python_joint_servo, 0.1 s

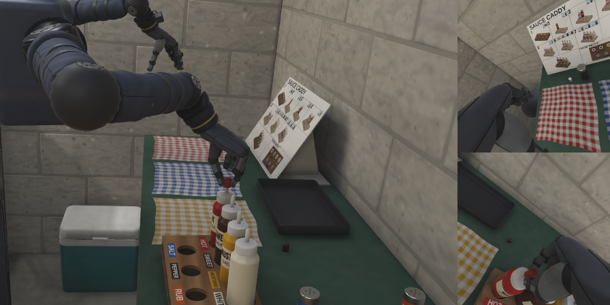R joints 112 89 -123 141 -135 70 -104, 404 -334 193, 1 0 -100, 97 -25 1, 1, tips 16 36 123, 16 59 125, 7 45 62, -10 43 56, -22 42 51. L joints 59 88 -44 132 67 -85 63, 429 376 302, 0 0 -100, -94 -34 0, 96, tips 15 12 123, 21 -106 124, 4 -106 125, -13 -107 122, -28 -104 102. Torso joints 791. Base. Camera 33 -1267 605, 35 88 -33, 94 -34 9
right.servo_j([1.952, 1.553, -2.154, 2.460, -2.361, 1.219, -1.818])
right.gripper.move(0.001)
right.move_thumb(0.016, 0.036, 0.123)
right.move_index(0.016, 0.059, 0.125)
right.move_middle(0.007, 0.045, 0.062)
right.move_ring(-0.010, 0.043, 0.056)
right.move_little(-0.022, 0.042, 0.051)
left.servo_j([1.036, 1.539, -0.774, 2.312, 1.162, -1.478, 1.097])
left.gripper.move(0.096)
left.move_thumb(0.015, 0.012, 0.123)
left.move_index(0.021, -0.106, 0.124)
left.move_middle(0.004, -0.106, 0.125)
left.move_ring(-0.013, -0.107, 0.122)
left.move_little(-0.028, -0.104, 0.102)
torso.move(0.791)
base.move(0.000, 0.000, 0.000)

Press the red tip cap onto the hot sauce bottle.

right.servo_j([1.938, 1.545, -2.167, 2.450, -2.375, 1.207, -1.808])
right.gripper.move(0.000)
right.move_thumb(0.021, 0.069, 0.107)
right.move_index(0.023, 0.027, 0.107)
right.move_middle(0.007, 0.046, 0.062)
left.servo_j([1.039, 1.528, -0.772, 2.308, 1.159, -1.488, 1.096])
